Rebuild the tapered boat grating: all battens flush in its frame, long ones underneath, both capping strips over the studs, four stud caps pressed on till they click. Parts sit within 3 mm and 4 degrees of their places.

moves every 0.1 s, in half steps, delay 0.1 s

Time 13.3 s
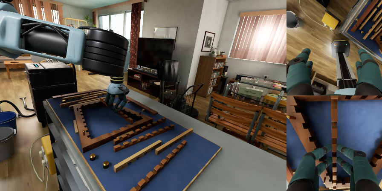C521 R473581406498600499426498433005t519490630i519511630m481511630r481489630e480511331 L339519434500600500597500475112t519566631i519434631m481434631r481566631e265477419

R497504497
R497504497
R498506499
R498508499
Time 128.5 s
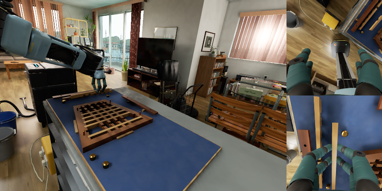C521 R436579465500600500573500431005t519490631i519512631m481511631r481489631e448524389 L339519435500600500597500475112t519566631i519434631m481434631r481566631e265477419

R572482391498502501500
R577490381
R578496377
R578498377498502501500
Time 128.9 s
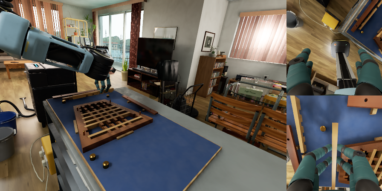C521 R448574447500600501572501431005t519490631i519512631m481511631r481489631e467524369 L339519434500600500597500475112t519566631i519434631m481434631r481566631e265477419

R578500377
R579500379496504501500
R579500379
R579498379
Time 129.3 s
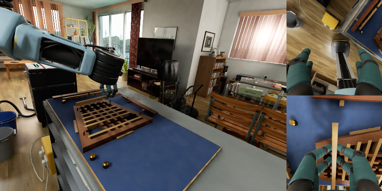C521 R460575429501600501571500430005t519490631i519512631m481511631r481489631e475521354 L339519434500600500597500475112t519566631i519434631m481434631r481566631e265477419

R579498379498502499500
R579498379
R575498382
R570498392498502501500
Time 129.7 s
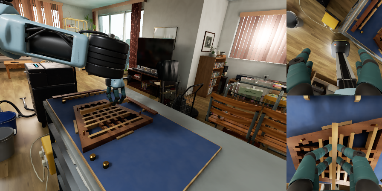C521 R474575410501600501570500429005t519490631i519512631m481511631r481489631e480511334 L339519434500600500597500475112t519566631i519434631m481434631r481566631e265477419

R555502412
R534510443
R517520470
R507526488
